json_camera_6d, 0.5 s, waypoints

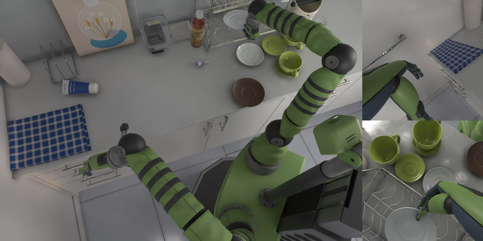R 315 -458 1384, -18 -43 88, 34 82 47, 0, tips 18 38 146, 24 53 144, 6 51 143. L -247 164 982, -2 39 92, 99 -15 8, 118, tips 15 27 141, 23 -110 144, 6 -110 144. Camera 1177, 2 -39 -92
{"right": {"position": [0.315, -0.458, 1.384], "rotation": [0.922, -0.386, 0.005, 0.339, 0.817, 0.467], "gripper": 0.000, "thumb": [0.018, 0.038, 0.146], "index": [0.024, 0.053, 0.144], "middle": [0.006, 0.051, 0.143]}, "left": {"position": [-0.247, 0.164, 0.982], "rotation": [-0.166, -0.908, 0.385, 0.986, -0.146, 0.081], "gripper": 0.118, "thumb": [0.015, 0.027, 0.141], "index": [0.023, -0.110, 0.144], "middle": [0.006, -0.110, 0.144]}}

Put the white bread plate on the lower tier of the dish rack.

{"right": {"position": [0.318, -0.450, 1.379], "rotation": [0.920, -0.392, 0.009, 0.351, 0.834, 0.426], "gripper": 0.005, "thumb": [0.018, 0.035, 0.147], "index": [0.025, 0.057, 0.144], "middle": [0.006, 0.054, 0.143]}, "left": {"position": [-0.247, 0.164, 0.982], "rotation": [-0.166, -0.908, 0.385, 0.986, -0.146, 0.081], "gripper": 0.118, "thumb": [0.015, 0.027, 0.141], "index": [0.023, -0.110, 0.144], "middle": [0.006, -0.110, 0.144]}}
